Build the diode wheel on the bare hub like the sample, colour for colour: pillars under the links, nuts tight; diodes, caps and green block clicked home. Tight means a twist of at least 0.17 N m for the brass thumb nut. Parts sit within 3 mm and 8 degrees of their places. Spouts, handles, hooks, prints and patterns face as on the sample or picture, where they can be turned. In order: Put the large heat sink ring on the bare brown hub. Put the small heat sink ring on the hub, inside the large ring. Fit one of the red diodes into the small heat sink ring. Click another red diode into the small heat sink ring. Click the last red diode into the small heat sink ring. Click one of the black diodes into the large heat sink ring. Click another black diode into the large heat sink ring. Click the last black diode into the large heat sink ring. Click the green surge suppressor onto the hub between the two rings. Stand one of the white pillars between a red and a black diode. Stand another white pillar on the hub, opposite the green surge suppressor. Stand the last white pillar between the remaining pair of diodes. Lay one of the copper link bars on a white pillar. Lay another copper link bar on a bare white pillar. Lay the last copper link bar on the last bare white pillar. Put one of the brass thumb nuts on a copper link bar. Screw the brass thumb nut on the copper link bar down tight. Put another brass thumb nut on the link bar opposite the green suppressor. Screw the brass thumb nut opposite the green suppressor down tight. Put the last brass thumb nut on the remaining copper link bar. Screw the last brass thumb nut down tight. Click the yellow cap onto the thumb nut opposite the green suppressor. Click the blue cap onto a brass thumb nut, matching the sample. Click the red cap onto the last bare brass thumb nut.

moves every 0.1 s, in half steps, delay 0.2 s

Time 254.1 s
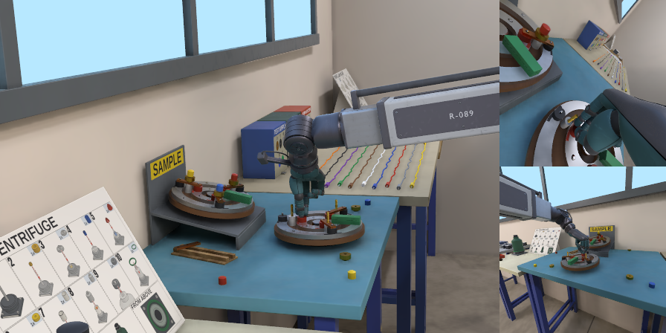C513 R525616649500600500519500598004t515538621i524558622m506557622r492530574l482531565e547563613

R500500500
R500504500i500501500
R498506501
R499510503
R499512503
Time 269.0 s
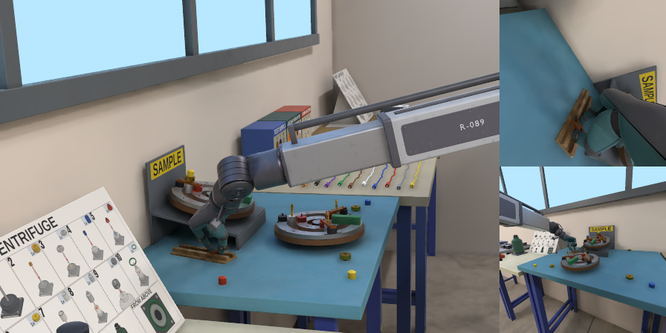C513 R476626618524590536417499556000t515537622i516562622m507533576r492530569l483531561e513575586

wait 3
Rt501504499i501497500
Rt500501500i500499500r500500499l500500501
Rt500499500i500500499r500500499l500500499
Ri500501500r499500500l501500500
R501496502t500499500i500501500r500500501l501500500
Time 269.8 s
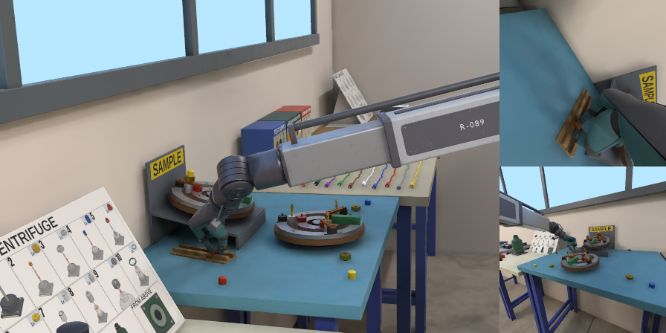C513 R476626618524590536417499556000t515537622i516562622m507533576r492530570l483531562e513575586

R501492502t500499500i500501500r500500501l500500501
R499486503t500496500i500503500m500500501
R499482503t500489500i499510501m500501505r500501503l500500504
R501482502t500485500i499514501m500502508l500500505
R501482502498502501500t500485500i499516500m499502507r499501503l500500505
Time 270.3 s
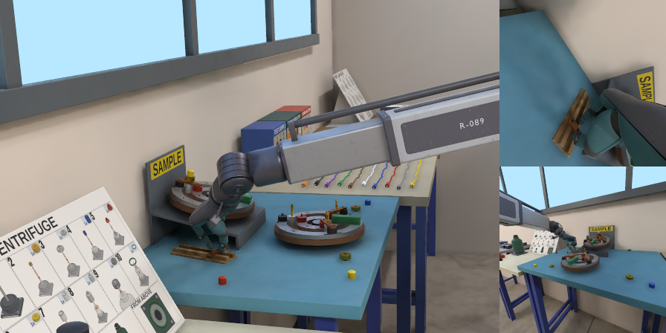C513 R476625618524590536417499556000t514534622i516564623m507533576r492530570l483531562e513573586

R499478503496510501500t501487500i500515499m499501503r499501503l500500504
R499474504497520503500t500488500i500513499m500501503l500501502
R497474505494534506500t500488500i500512498r500500502l500501502
R498478507492546507500t500490500i500509498m500501502l500501502
R501484508491558511500i500505499r500500501l500501502
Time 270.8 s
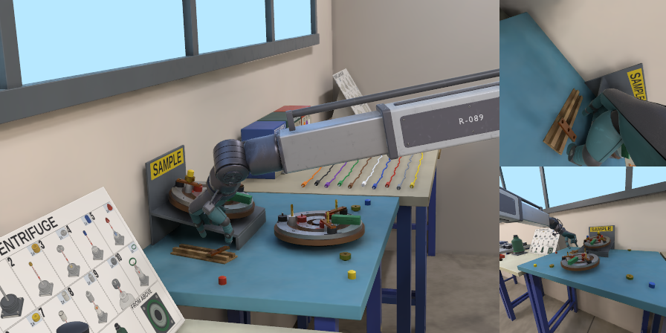C513 R476618618526592531424499565035t515512622i515588622m506536585r491532576l482531568e512568586

R501486508490568516500i500501500r500500501l500501502
R501490508490572516500i500499500
R502494508493572517500i500498501
R502496508497572518500i500498501
R502498508500574519500i500498501
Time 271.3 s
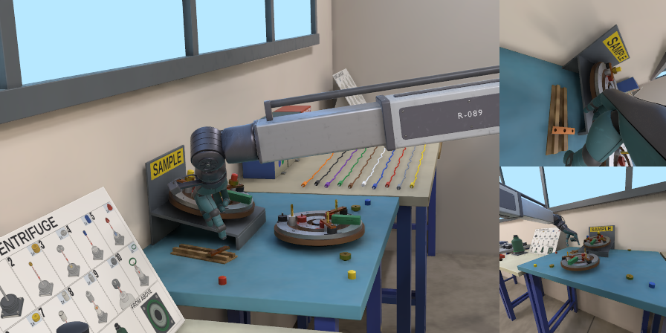C513 R476614619524597506474500597046t515504622i515594621m506536586r491532578l482532570e501563588

R502502508502574518500
R504506507504572518500
R504508505505562515500
R503510503506550511500
R501514502504536507500
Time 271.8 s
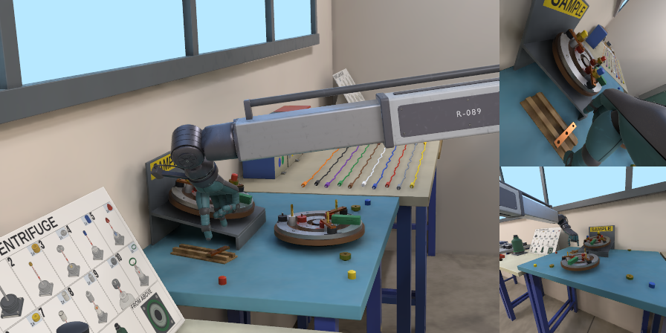C513 R477615620506600497542500591045t515504622i515592622m506536586r491532578l482532570e491562592

R501518502504526505500
R501518502503516503500
R501516502501508502500
R501510502
R501506502
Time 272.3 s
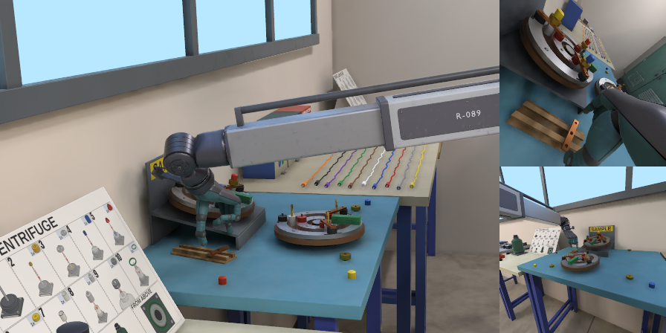C513 R477619620500600500565500576045t515504622i515591622m506536586r491532578l482532570e487566594

hold
hold
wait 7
R501506502500498500500
R501512502
R501518502499498498500
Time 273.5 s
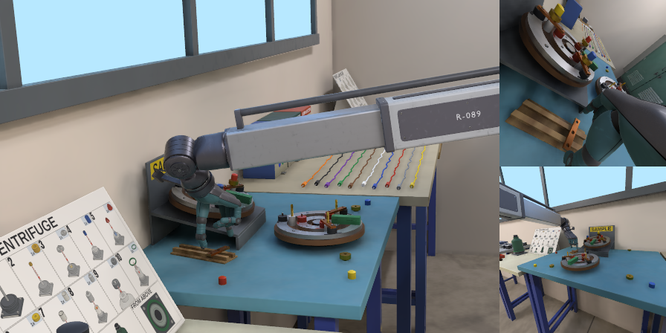C513 R477620620500600500565501576045t515504622i515591622m506536586r491532578l482532570e487567594

R500520500
R500520500500498500500
R501516502
R501512502
hold
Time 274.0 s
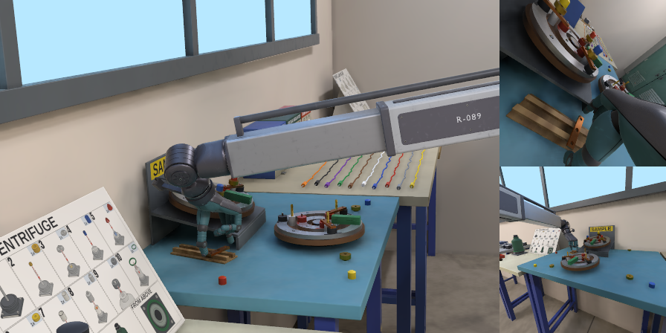C513 R477625620500600500564500577045t515504622i515591622m506536586r491532578l482532570e487571594

R499502503
hold
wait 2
Rt500502500i500497501
Rt500504500i500495501
Ri500495501
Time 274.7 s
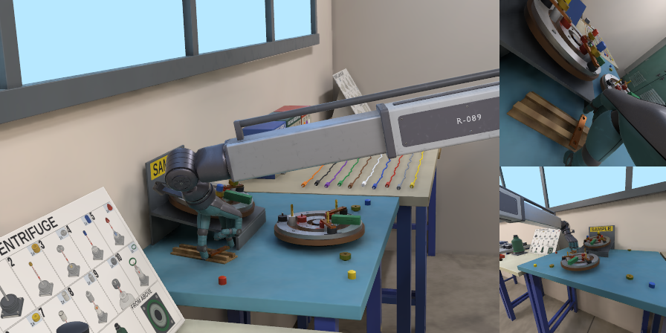C513 R477627620500600500563500577045t515504622i515591622m506536586r491532578l482532570e487573594

Rt500503500i500495501
Rt500502500i500495501
Rt500502500i500494500
Rt500502500
Rt500501500i500499500
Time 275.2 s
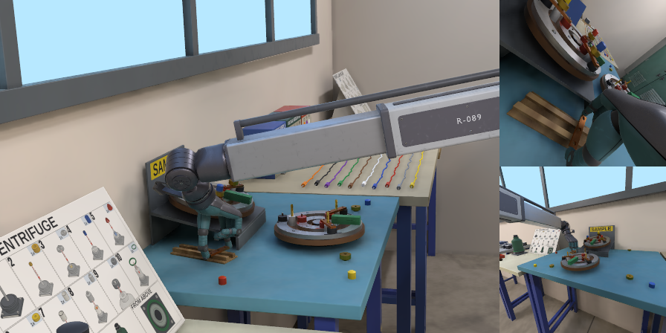C513 R477627620500600500563500577037t515508622i515584623m506536586r491532578l482532570e487573594

Rt501506500i500496501m500499498r500499497l501500499
Rt501511499i501491500m500498496r500499496l502499496
R500498500t501511499i501489500m500498496r500499496
R500494500t500513499i500486500m500498496r500499496l502499496
R501486502t500514498m500498496r500499496l501499496
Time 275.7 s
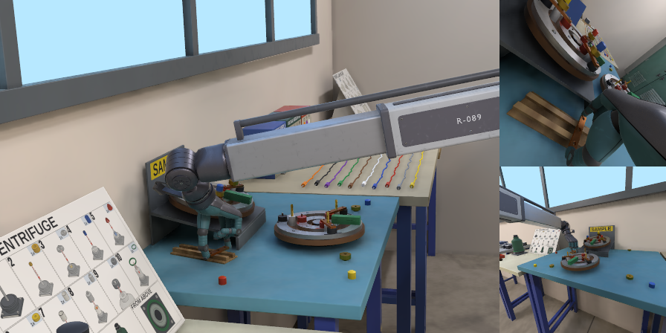C513 R477627620500600500563500577034t515509622i516582623m506535584r492531576l482532568e487573594

R503476503500498500500i501486499m500499496r500499496l501499496
R509466508500490500500m500499496r500499496l501499496
R514460512500480500500m500499496r500499496l501500496
R525460519500468500500t501512499m501499496r500499496
R535464524500456500500m501499496r500499496
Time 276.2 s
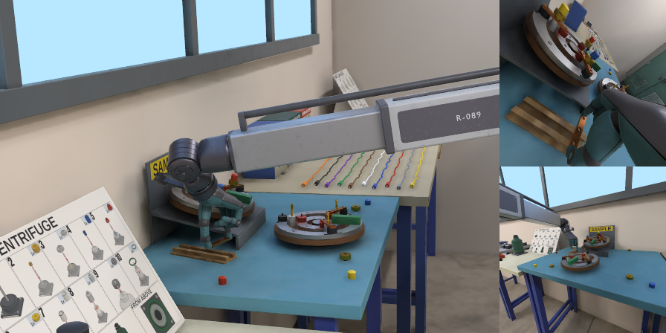C513 R478620621500600500559500581032t515511622i515582623m506533578r492529570l484530561e489568594

R541468531500446500500m500499496r500500496l500501498
R548474537500438500500
R553480540500432500500m500501498r500500496
R554484537500430500500
R552488538501432502500m500501498
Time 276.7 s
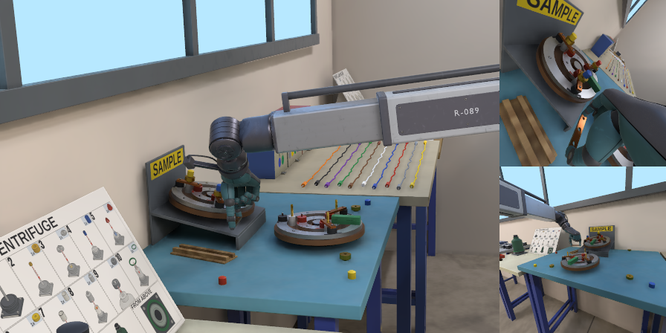C513 R487612627500600499521501598031t515510622i515582623m507531572r492529566l483531557e510560597

R552492538501432502500
R552494538500430500500
R553496540500430500500
R553498540500432500500
R555498539500430500500
